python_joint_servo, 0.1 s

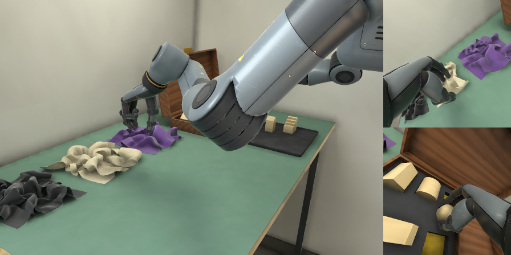R joints 12 34 -12 75 20 -48 25, 610 -429 825, 0 -1 -100, 97 -23 0, 40, tips 17 18 124, 26 73 124, 6 75 124, -14 42 57. L joints 29 26 -48 94 8 -70 59, 607 70 909, 1 -2 -100, -100 -1 -1, 40, tips 17 -18 124, 26 -75 124, 6 -75 125, -13 -40 66. Torso joints 760. Base. Camera 42 745 1224, 48 -81 -34, -85 -52 4
right.servo_j([0.214, 0.585, -0.212, 1.312, 0.356, -0.844, 0.432])
right.gripper.move(0.040)
right.move_thumb(0.017, 0.018, 0.124)
right.move_index(0.026, 0.073, 0.124)
right.move_middle(0.006, 0.075, 0.124)
right.move_ring(-0.014, 0.042, 0.057)
left.servo_j([0.503, 0.454, -0.842, 1.633, 0.140, -1.222, 1.022])
left.gripper.move(0.040)
left.move_thumb(0.017, -0.018, 0.124)
left.move_index(0.026, -0.075, 0.124)
left.move_middle(0.006, -0.075, 0.125)
left.move_ring(-0.013, -0.040, 0.066)
torso.move(0.760)
base.move(0.000, 0.000, 0.000)

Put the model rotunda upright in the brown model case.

right.servo_j([0.216, 0.581, -0.214, 1.301, 0.353, -0.835, 0.432])
right.gripper.move(0.024)
right.move_thumb(0.018, 0.029, 0.121)
right.move_index(0.026, 0.069, 0.124)
right.move_middle(0.006, 0.068, 0.123)
right.move_ring(-0.013, 0.042, 0.057)
left.gripper.move(0.041)
